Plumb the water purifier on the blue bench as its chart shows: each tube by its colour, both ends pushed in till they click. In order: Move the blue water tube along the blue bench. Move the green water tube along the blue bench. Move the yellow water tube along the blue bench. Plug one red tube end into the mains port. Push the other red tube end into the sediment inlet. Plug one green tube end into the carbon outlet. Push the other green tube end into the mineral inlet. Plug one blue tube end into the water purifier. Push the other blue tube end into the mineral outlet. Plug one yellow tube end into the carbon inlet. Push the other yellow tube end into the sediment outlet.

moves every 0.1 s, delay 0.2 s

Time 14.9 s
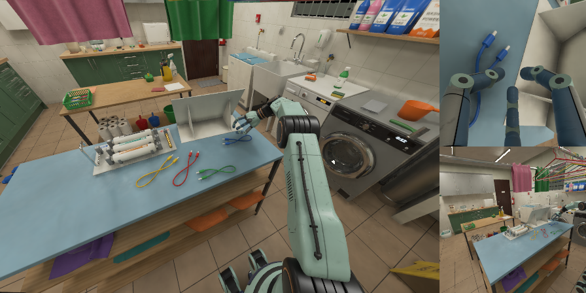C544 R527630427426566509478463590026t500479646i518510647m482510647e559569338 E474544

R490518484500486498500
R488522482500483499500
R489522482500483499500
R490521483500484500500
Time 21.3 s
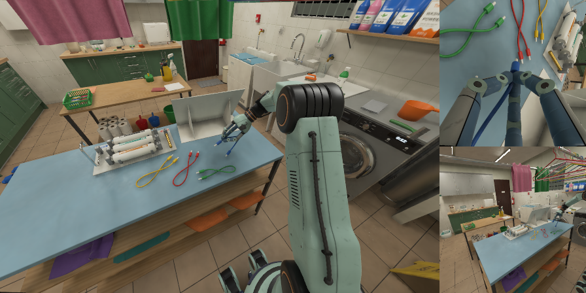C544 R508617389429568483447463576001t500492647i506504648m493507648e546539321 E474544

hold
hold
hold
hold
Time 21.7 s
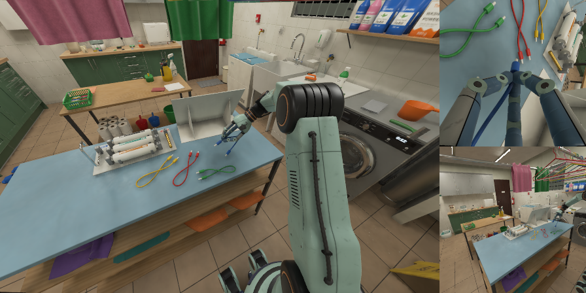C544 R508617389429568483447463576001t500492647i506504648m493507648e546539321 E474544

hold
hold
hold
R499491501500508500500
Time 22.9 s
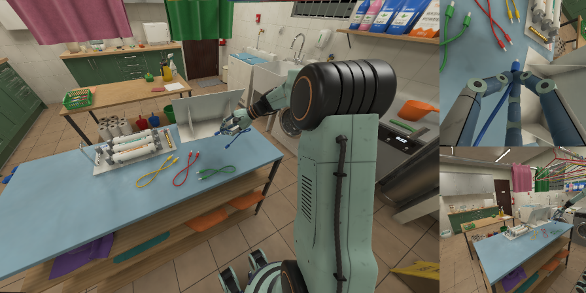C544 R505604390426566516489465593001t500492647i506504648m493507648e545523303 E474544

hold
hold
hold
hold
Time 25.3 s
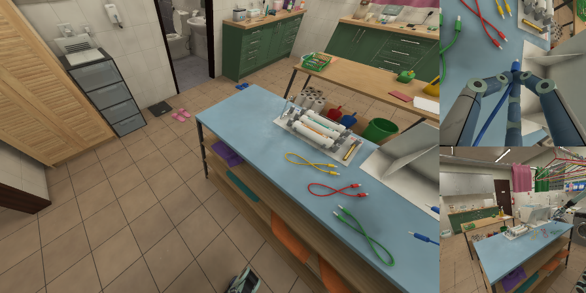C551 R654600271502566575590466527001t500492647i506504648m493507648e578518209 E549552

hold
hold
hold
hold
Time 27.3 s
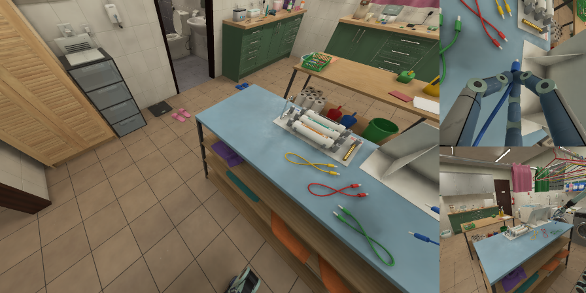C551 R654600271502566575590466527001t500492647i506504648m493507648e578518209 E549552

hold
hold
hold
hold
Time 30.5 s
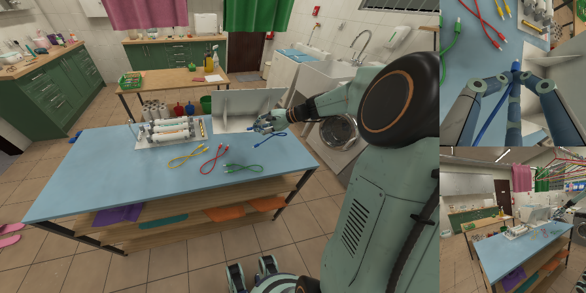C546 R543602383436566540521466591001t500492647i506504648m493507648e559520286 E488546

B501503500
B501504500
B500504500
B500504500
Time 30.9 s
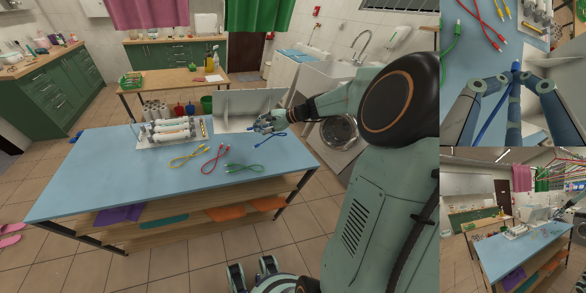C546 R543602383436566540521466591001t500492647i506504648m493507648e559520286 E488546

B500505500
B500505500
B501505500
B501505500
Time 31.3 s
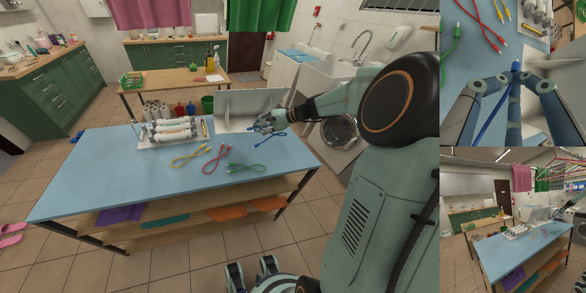C546 R543602383436566540521466591001t500492647i506504648m493507648e559520286 E488546

B500505500
B500505500
B500505500
B501505500
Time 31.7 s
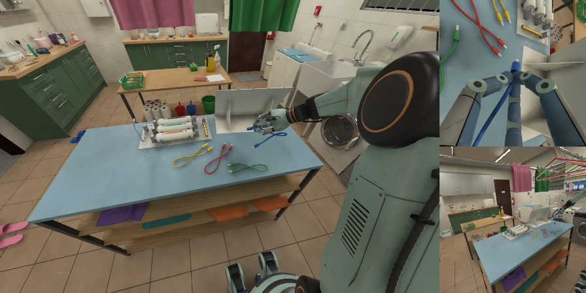C545 R543602383436566540521466591001t500492647i506504648m493507648e559520286 E488546

B501506500
B500506500
B500505500
B500505500
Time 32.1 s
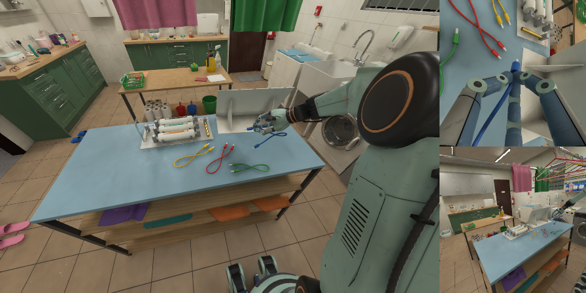C546 R543602383436566540521466591001t500492647i506504648m493507648e559520286 E488546

B501505499
B501505499
B500505500
B500505501
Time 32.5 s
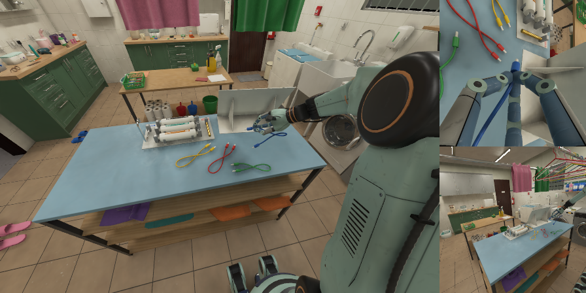C546 R543602383436566540521466591001t500492647i506504648m493507648e559520286 E488546

B500505500
B501505500
B501505500
B500504500
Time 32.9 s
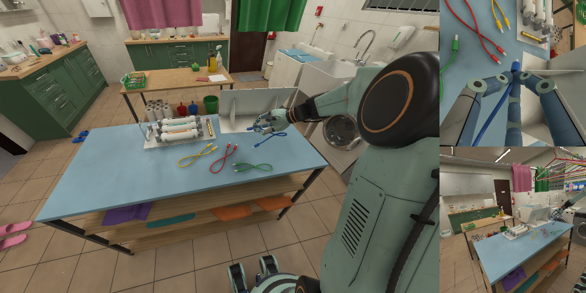C545 R543602383436566540521466591001t500492647i506504648m493507648e559520286 E488546

B500504500
B500503500
B500503500
B500503500
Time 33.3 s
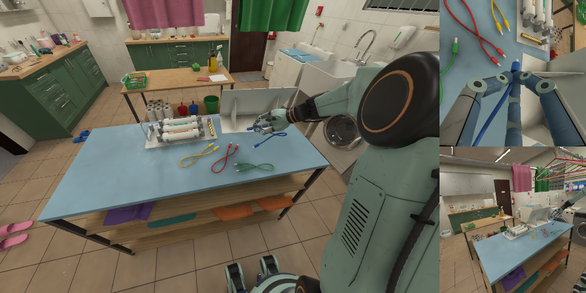C545 R543602383436566540521466591001t500492647i506504648m493507648e559520286 E488546

B500503500
B500502500
B501502500
hold
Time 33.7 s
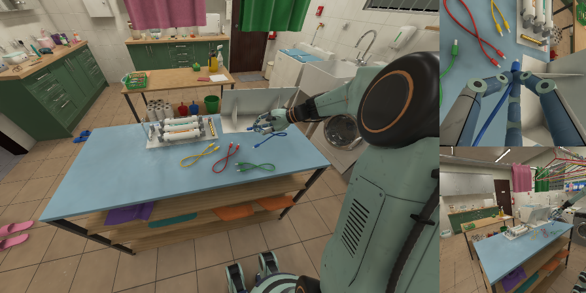C545 R544602383436566540521466591001t500492647i506504648m493507648e560520286 E488546

B500501500
B500501500
hold
hold
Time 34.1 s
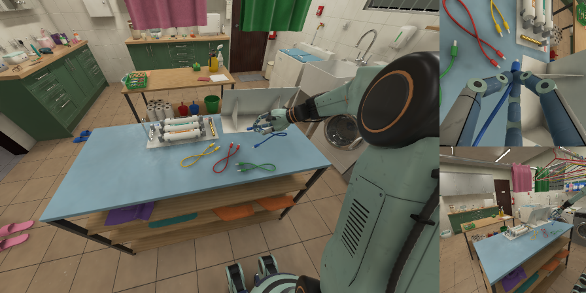C545 R543602383436566540521466591001t500492647i506504648m493507648e559520286 E488546

hold
B500501500
hold
B500502500
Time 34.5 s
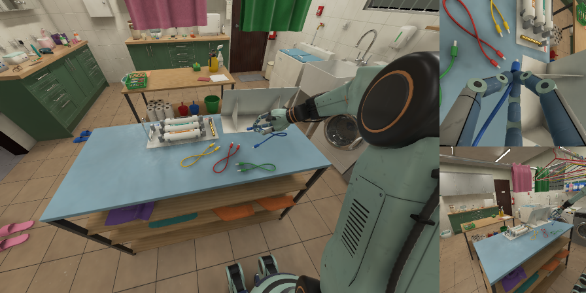C546 R543602383436566540521466591001t500492647i506504648m493507648e559520286 E488546

hold
B500502500
B500502500
B500503500
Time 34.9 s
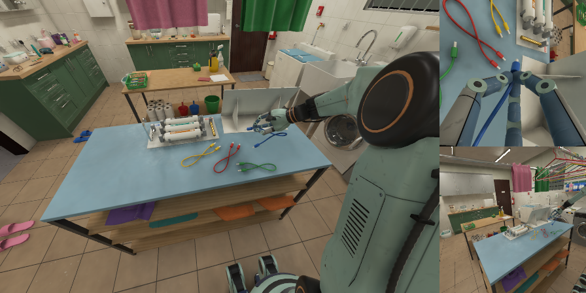C546 R543602383436566540521466591001t500492647i506504648m493507648e559520286 E488546

B500503500
B500503500
B500504500
B501504500
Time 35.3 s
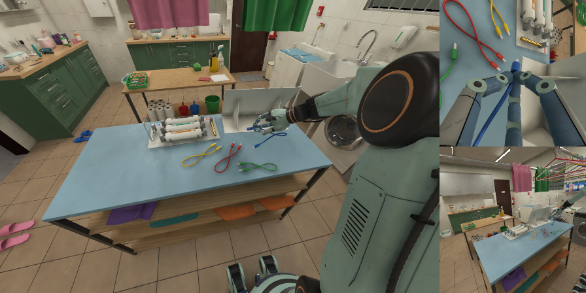C545 R543602383436566540521466591001t500492647i506504648m493507648e559520286 E488546

B501504500
B500504500
B500505500
R500500499 B500505499
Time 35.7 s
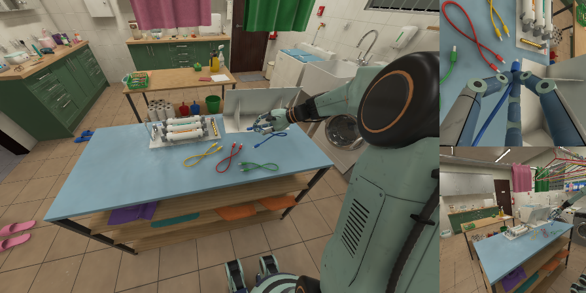C546 R543602383436566540521466591001t500492647i506504648m493507648e559520286 E488546

B500505499
B501505500
B501505501
B500505500
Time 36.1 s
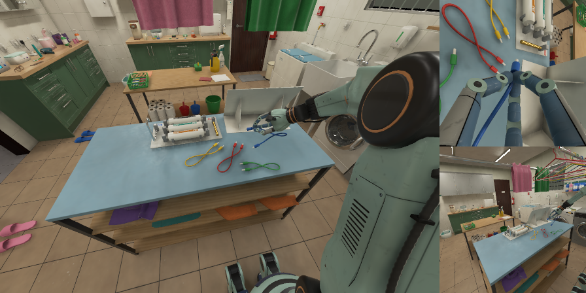C545 R543602383436566540521466591001t500492647i506504648m493507648e559520286 E488546

B500505500
B500506500
B501506500
B501505500
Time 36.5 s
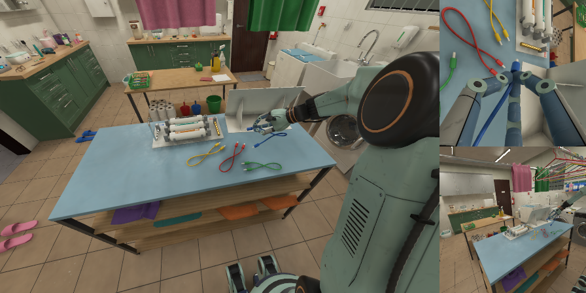C545 R543602383436566540521466591001t500492647i506504648m493507648e559520286 E488546

B501505500
B500505500
B500505500
B500505500
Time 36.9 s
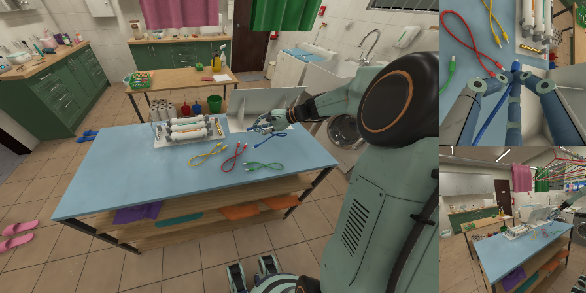C546 R543602383436566540521466591001t500492647i506504648m493507648e559520286 E488546

B500505500
B501505500
B501505500
B500505500
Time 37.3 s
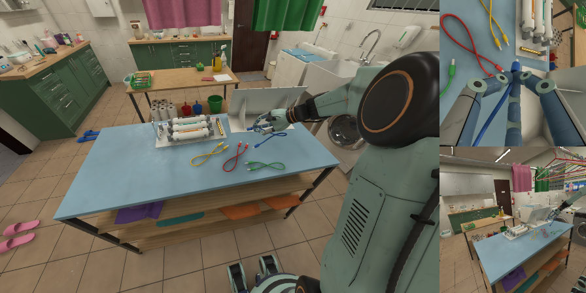C545 R543602383436566540521466591001t500492647i506504648m493507648e559520286 E488546

B500504500
B500504500
B500504500
B500504500
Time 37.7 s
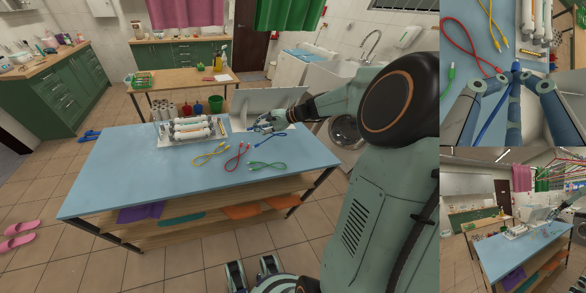C545 R543602383436566540521466591001t500492647i506504648m493507648e559520286 E488546

B501503499
B501503499
hold
B500502501
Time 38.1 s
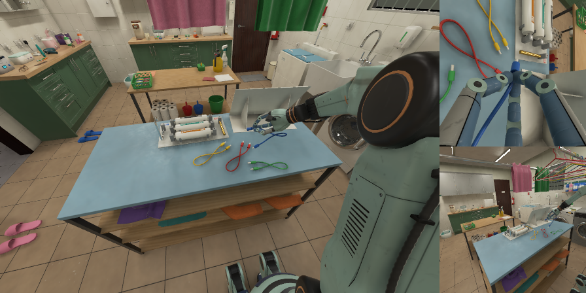C545 R543602383436566540521466591001t500492647i506504648m493507648e559520286 E488546

B500502501
hold
B500501499
hold
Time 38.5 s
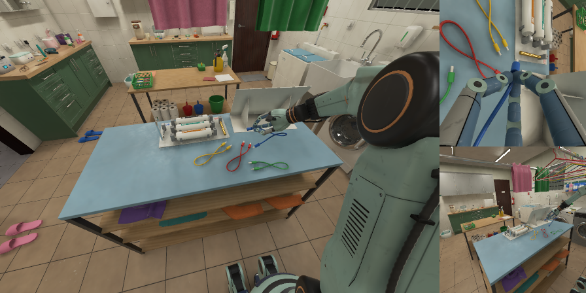C545 R544602383436566540521466591001t500492647i506504648m493507648e560520286 E488546

hold
hold
B500501500
hold
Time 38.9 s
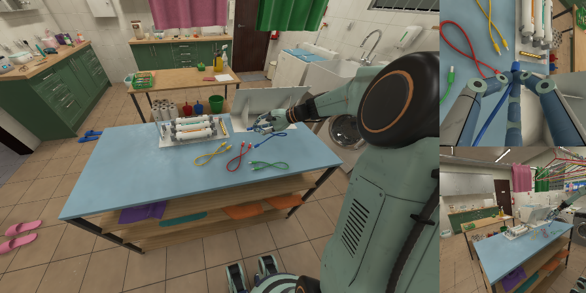C545 R543602383436566540521466591001t500492647i506504648m493507648e559520286 E488546

B500501500
B500502500
hold
B500502500
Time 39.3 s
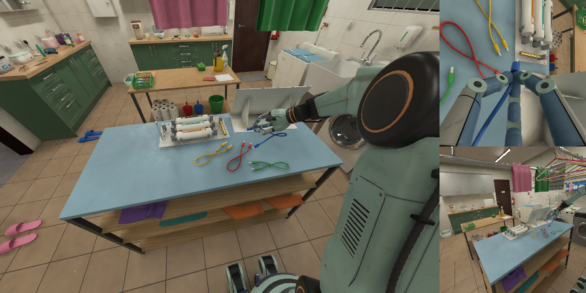C546 R543602383436566540521466591001t500492647i506504648m493507648e559520286 E488546

B500503500
B500503500
B500503500
B501503500
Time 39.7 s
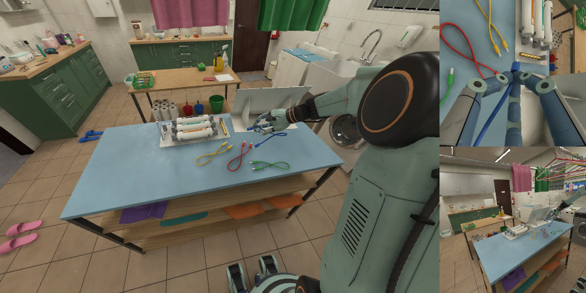C545 R543602383436566540521466591001t500492647i506504648m493507648e559520286 E488546

B501504500
B500504500
B500504500
B500504500
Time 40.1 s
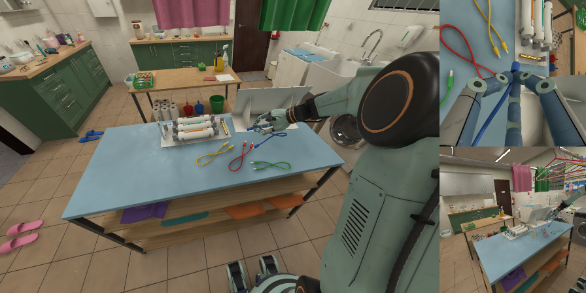C546 R543602383436566540521466591001t500492647i506504648m493507648e559520286 E488546

B500505500
B501505500
B501505500
B500505500
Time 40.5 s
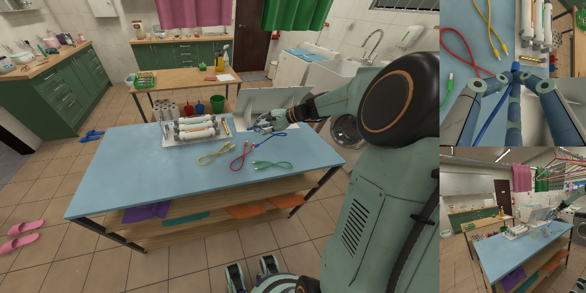C545 R543602383436566540521466591001t500492647i506504648m493507648e559520286 E488546

B500505500
B500505500
B501506500
B501506500
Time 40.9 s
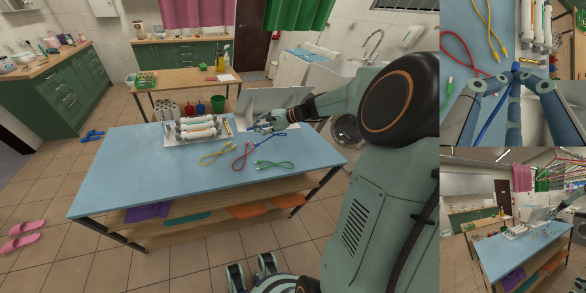C545 R543602383436566540521466591001t500492647i506504648m493507648e559520286 E488546

B500505500
B500505500
B500505500
B501506500
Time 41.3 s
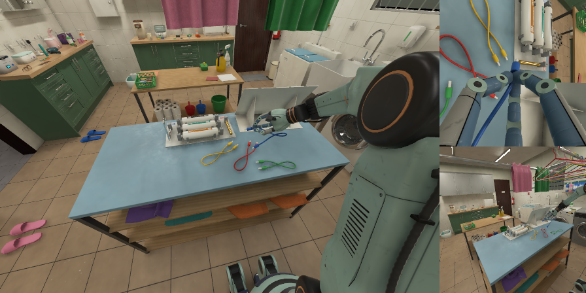C545 R543602383436566540521466591001t500492647i506504648m493507648e559520286 E488546

B501506500
B500505500
B500504500
B500505500
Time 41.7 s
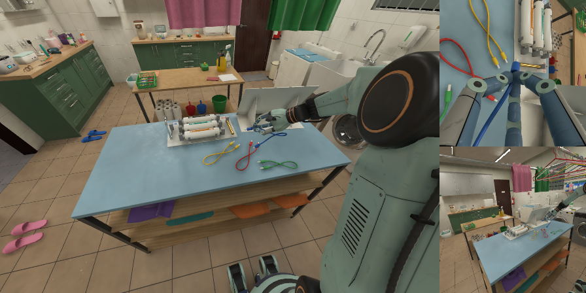C546 R544602383436566540521466591001t500492647i506504648m493507648e560520286 E488546

B501505500
B501504500
B500504500
B500504500
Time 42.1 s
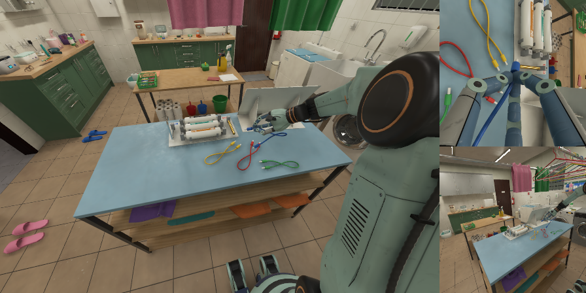C545 R544602383436566540521466591001t500492647i506504648m493507648e560520286 E488546

B500504500
B500503500
B500503500
B500503500
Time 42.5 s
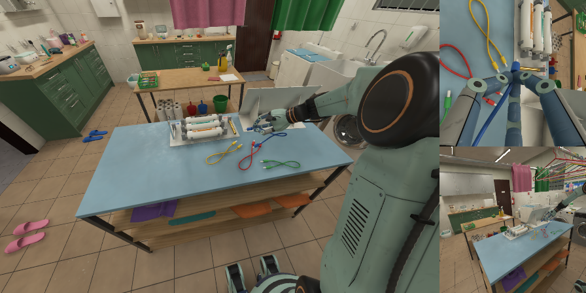C546 R544602383436566540521466591001t500492647i506504648m493507648e560520286 E488546

hold
B501502500
hold
B500502500
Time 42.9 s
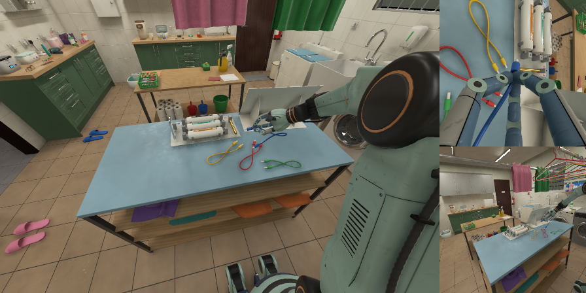C545 R543602383436566540521466591001t500492647i506504648m493507648e559520286 E488546

hold
hold
hold
B500501500
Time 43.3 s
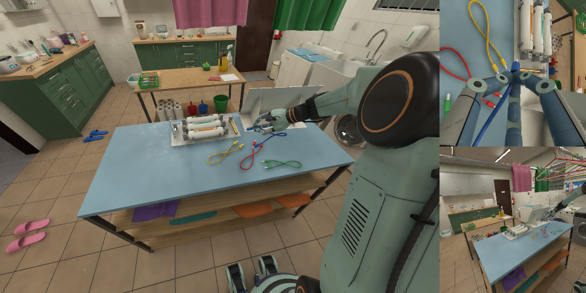C545 R544602383436566540521466591001t500492647i506504648m493507648e560520286 E488546

hold
hold
hold
B500501500
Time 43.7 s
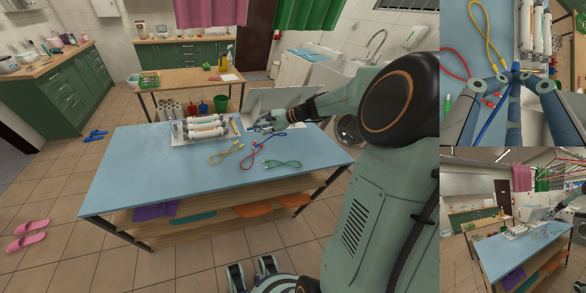C545 R544602383436566540521466591001t500492647i506504648m493507648e560520286 E488546

B500502500
B501503500
B501503500
B500503500
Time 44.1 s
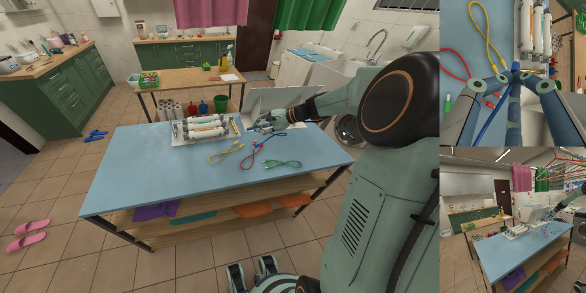C545 R543602383436566540521466591001t500492647i506504648m493507648e559520286 E488546

B500503500
B500504500
B500504500
B500505500
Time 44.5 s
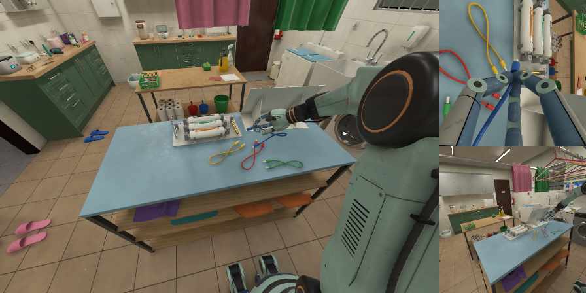C545 R543602383436566540521466591001t500492647i506504648m493507648e559520286 E488546

B501505500
B501505500
B500505500
B500505500
